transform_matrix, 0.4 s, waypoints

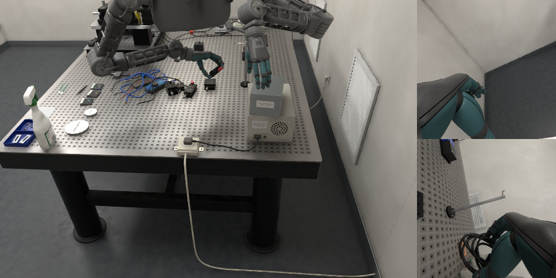R -25 101 163, 50 47 -73, -38 88 30, 66, tips 15 8 125, 21 89 126, 4 88 125, -12 84 121. L 467 137 369, 0 0 -100, -100 0 0, 96, tips 15 12 123, 21 -106 124, 4 -106 125, -13 -107 122. Base. Camera 1498 -230 941, -78 15 -61, 21 98 -4
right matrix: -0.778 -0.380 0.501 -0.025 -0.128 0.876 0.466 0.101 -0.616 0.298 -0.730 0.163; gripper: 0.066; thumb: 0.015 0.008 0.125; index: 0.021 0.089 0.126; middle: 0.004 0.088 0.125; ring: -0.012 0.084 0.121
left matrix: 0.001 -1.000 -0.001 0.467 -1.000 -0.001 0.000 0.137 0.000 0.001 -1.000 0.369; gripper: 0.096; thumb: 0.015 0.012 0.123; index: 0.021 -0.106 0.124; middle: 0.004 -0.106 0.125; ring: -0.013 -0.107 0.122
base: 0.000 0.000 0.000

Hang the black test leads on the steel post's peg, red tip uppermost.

right matrix: -0.496 -0.683 0.536 -0.082 -0.166 0.681 0.714 0.124 -0.852 0.265 -0.451 0.193; gripper: 0.051; thumb: 0.016 0.039 0.120; index: 0.021 0.070 0.125; middle: 0.004 0.077 0.124; ring: -0.012 0.081 0.121
left matrix: 0.001 -1.000 -0.001 0.466 -1.000 -0.001 0.001 0.137 -0.001 0.001 -1.000 0.369
base: 0.001 0.000 0.000
